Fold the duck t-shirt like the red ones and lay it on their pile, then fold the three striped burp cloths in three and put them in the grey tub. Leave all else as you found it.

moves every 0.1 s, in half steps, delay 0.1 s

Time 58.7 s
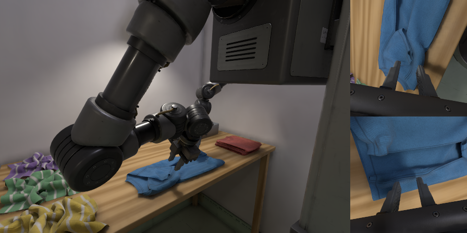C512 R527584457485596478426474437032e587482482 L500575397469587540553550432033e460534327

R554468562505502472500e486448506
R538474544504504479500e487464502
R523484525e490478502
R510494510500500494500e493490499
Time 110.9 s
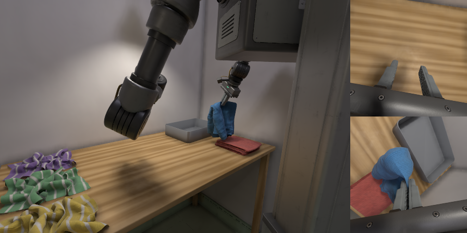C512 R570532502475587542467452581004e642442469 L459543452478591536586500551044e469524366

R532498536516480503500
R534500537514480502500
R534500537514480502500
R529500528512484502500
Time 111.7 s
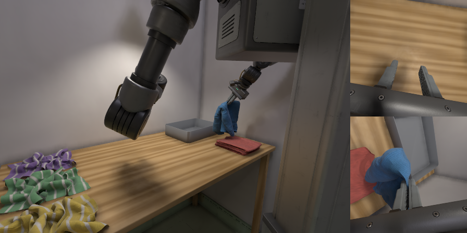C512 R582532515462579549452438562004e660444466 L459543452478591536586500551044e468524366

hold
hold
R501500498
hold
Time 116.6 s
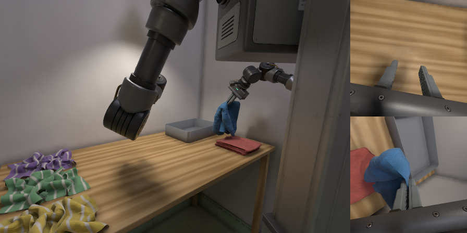C512 R582532515462579549451438562004e649505441 L459543452478591536586500551044e468524367

Re425534465
R502498501501500498500e420526467
R499504497495500496500e439506488
R499500504492502491500e456484513
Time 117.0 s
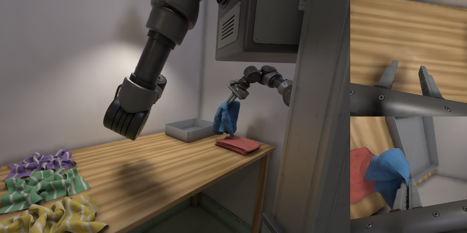C512 R582532515462579548451439562004e634512435 L459543452478591536586500551044e468524367

R500500506485502487500e416474512
R499500504480500485500e383468504
R492504497478498482500e403464506
R493504496477500480500e444466515
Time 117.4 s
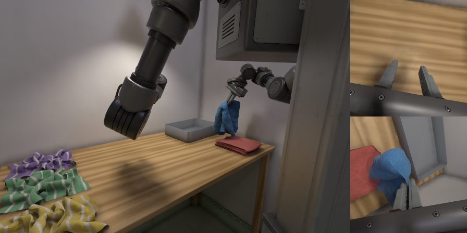C512 R582533516469587538446451569004e617507436 L459543452478591536586500551044e468524366

R498500499477500480500
R499500502478500482500
R501500503478500482500
R499498502478500482500
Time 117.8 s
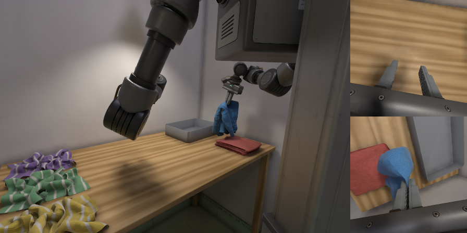C512 R581533516482596523441471575004e609499441 L459543452478591536586500551044e468524366

R497498501478500482500
R497498501478500482500
R497498501478500482500
R497498501478500484500
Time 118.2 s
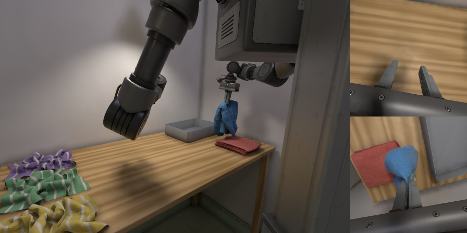C512 R580533516495600507438492578004e610489449 L459543452478591536586500551044e468524366

R499496502478500484500
R499496502480500485500
R497496501484500486500
R500498500489500490500
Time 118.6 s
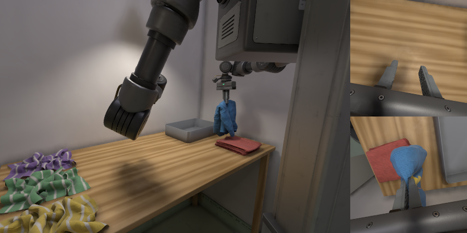C512 R580533517507599490438512578004e611474458 L459543452478591536586500551044e468524366

R500498500494500494500
hold
hold
hold
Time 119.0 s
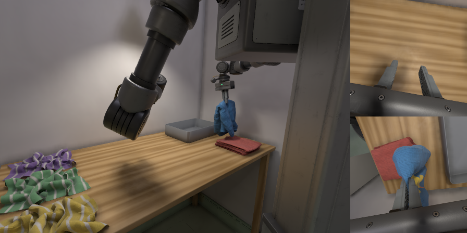C512 R580532517511598486439517577004e609467460 L459543452478591536586500551044e468524366

hold
hold
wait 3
R496500507503500503500
R489500513506500506500
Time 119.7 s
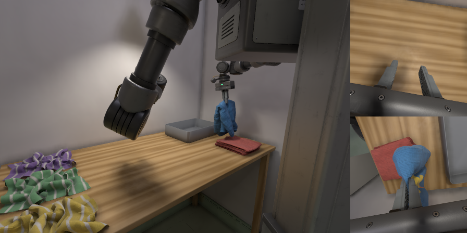C512 R580532517511599487439517577004e609467460 L459543452478591536586500551044e468524367

R485502520512500508500
R481506525515500511500
R479510527516500514500
R481510525516500514500
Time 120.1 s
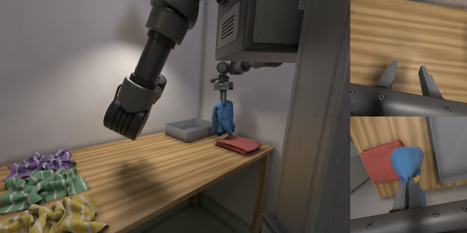C512 R576534522503600496438505578004e610469459 L459543452478591536586500551044e468524367

R485514520517500512500
R488518517515500511500
R489526513511500510500
R490536511506500506500
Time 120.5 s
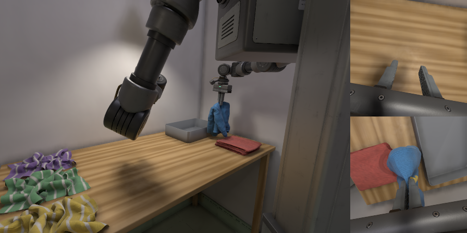C512 R573536526495600506438492578004e611475458 L459543452478591536586500551044e468524366

R493540508505500504500
R496536505507500504500
R506532494
R514526482503500503500
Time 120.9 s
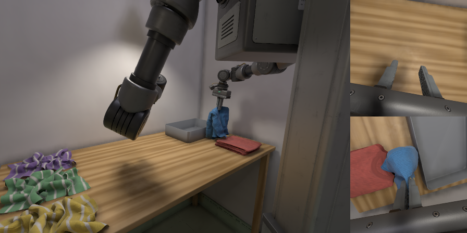C512 R572545527491599511439486578004e612477457 L459543452479591536586500551044e468524366

R522520471503500503500
R526518466503500503500
R528516467505500504500
R525514470505500504500
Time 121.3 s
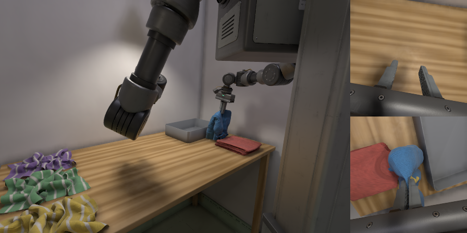C512 R576549522489599513439483577004e617490451 L459543452478591536586500551044e468524367

R522514471507500504500
R522512471506500506500
R525512470506500506500
R525512470507500504500
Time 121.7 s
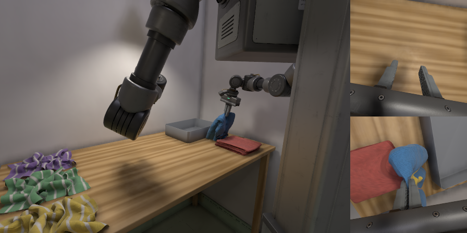C512 R582552515485597518440476576004e621502443 L459543452479591536586500551044e468524367

R525512470507500504500
R523508470504500506500
R519506475504500506500
R514504484
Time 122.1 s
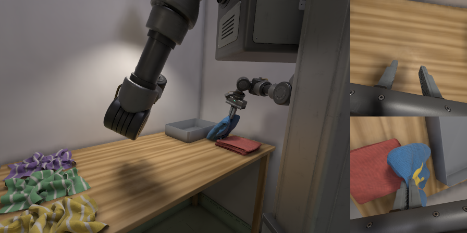C512 R587554509481596523441471575004e622511434 L459543452478591536586500551044e468524367

R507502492502500501500
hold
hold
hold
hold
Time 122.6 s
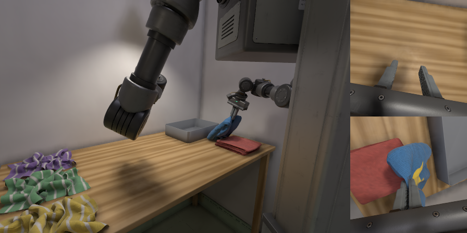C512 R588555507481595524441469575004e622513431 L459543452478591536586500551044e468524367

hold
R502498501
hold
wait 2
R504504493502500501500
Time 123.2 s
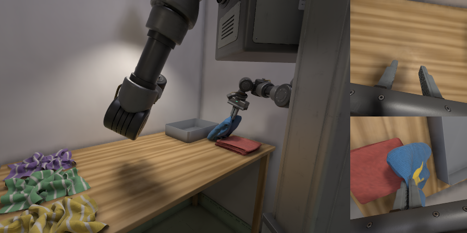C512 R588555507481595524441469575004e622513431 L459543452478591536586500551044e468524366

R511508487503500503500
R515514480505500504500
R518518477507500504500
R521522473507500504500
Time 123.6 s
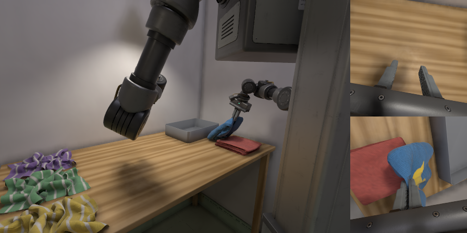C512 R590557504479594527442466574004e623516427 L459543452478591536586500551044e468524366

R521522473506500506500
R521524473506500506500
R521524475506500506500
R518522477507500504500
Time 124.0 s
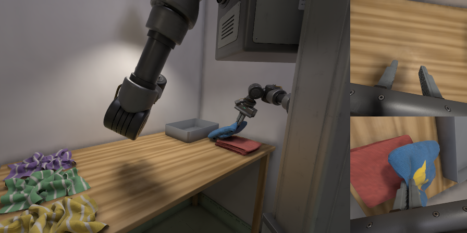C512 R595562499475592531443460572004e629522419 L459543452478591536586500551044e468524367

R519522475507500504500e531522458
R519524475508500507500e534522454
R518526477510500509500e543520451
R520526479510500508500
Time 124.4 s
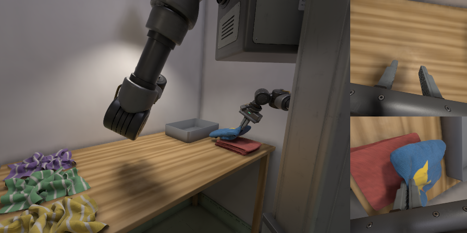C512 R599567493472589536445454570004e637527410 L459543452478591536586500551044e468524367

R518524478512500508500
R518524477511500510500
R518526477511500510500
R518528478512500508500
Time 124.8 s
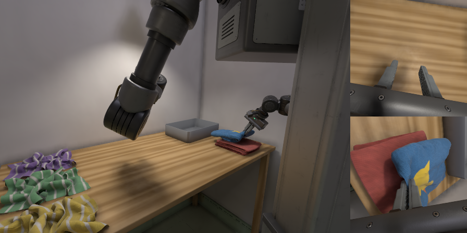C512 R603573489466584543448445566004e646530399 L459543452478591536586500551044e468524367

R515526480512500508500
R516528478511500510500
R501500498500500500500
hold
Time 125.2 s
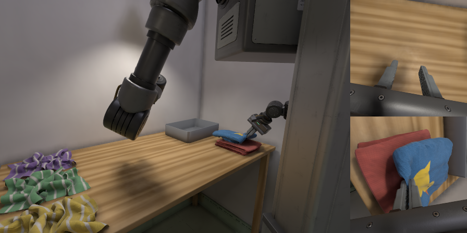C512 R604576487464581547450441563004e651531392 L458543452479591536586500551044e468524367

hold
hold
hold
hold
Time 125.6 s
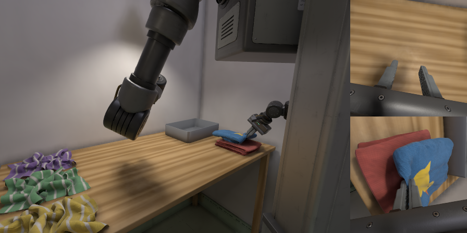C512 R604576487463581547450441563004e651531392 L459543452479591536586500551044e468524367

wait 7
E493499
E474495
E445490
E414485
E386481
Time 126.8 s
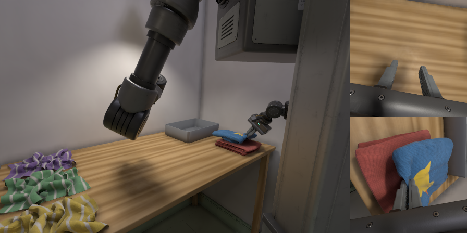C512 R604576487463581547450441563004e651531392 L459543452479591536586500551044e468524367

E363477
E348474
E341472
E342472
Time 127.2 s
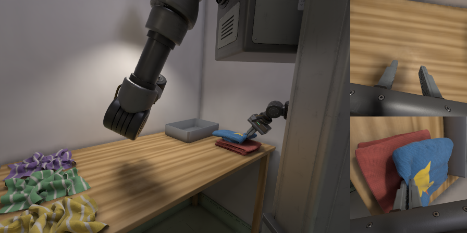C512 R604576487463581547450441563004e651531392 L459543452479591536586500551044e468524367

E351474
E368477
E393482
E424487
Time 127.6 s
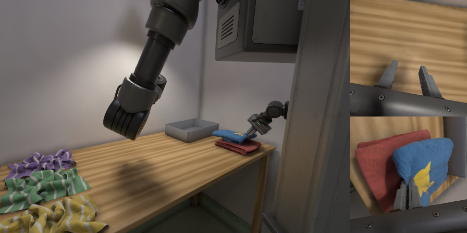C512 R604576487463581547450441563004e651531392 L459543452479591536586500551044e468524367

E456493
hold
hold
hold
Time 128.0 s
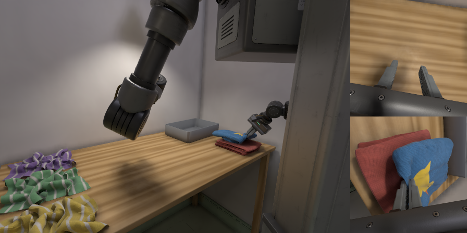C512 R604576487463581547450441563004e651531392 L459543452479591536586500551044e468524367

hold
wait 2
E503500
E517503
E543508
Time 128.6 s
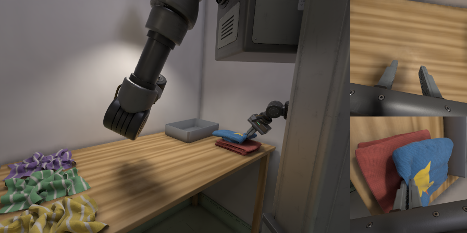C512 R604576487463581547450441563004e651531392 L459543452479591536586500551044e468524367

E575515
E606521
E631526
E647529
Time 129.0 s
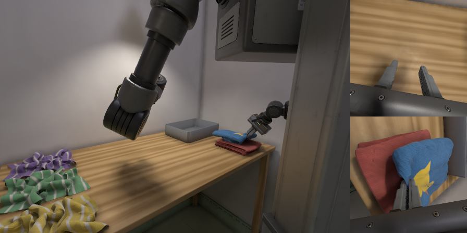C512 R604576487463581547450441563004e651531392 L459543452479591536586500551044e468524367

E654531
E649530
E635527
E612522
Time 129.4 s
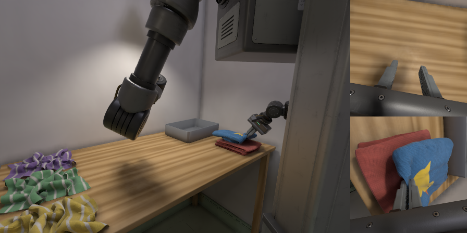C512 R604576487463581547450441563004e651531392 L459543452479591536586500551044e468524367

E581516
E547509
hold
hold
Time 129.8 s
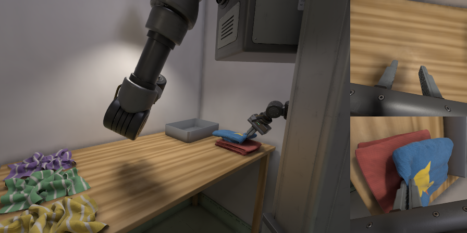C512 R604576487463581547450441563004e651531392 L459543452479591536586500551044e468524367

hold
hold
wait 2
R502500498498500498500
R502500496494500495500
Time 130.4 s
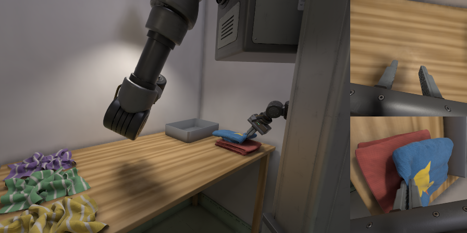C512 R604576487464581546450441563004e651531392 L459543452479591536586500551044e468524367

R501504494489500493500
R503508492485500491500
R503510488485500489500
R505510486485500489500
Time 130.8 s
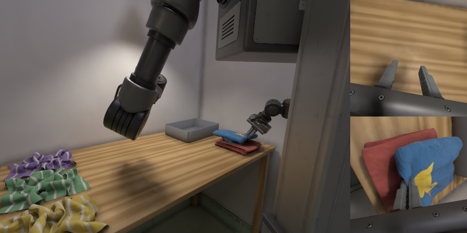C512 R605577485468586540447449568004e649530396 L459543452478591536586500551044e468524367

R507512485485500489500
R508514483485500489500
R508516481485500489500
R510520479487500489500
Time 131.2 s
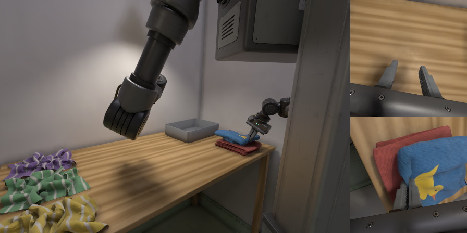C512 R606580481476592530443461573004e646530399 L459543452478591536586500551044e468524367

R510518481489500489500
R509516485491500493500
R505508492
hold
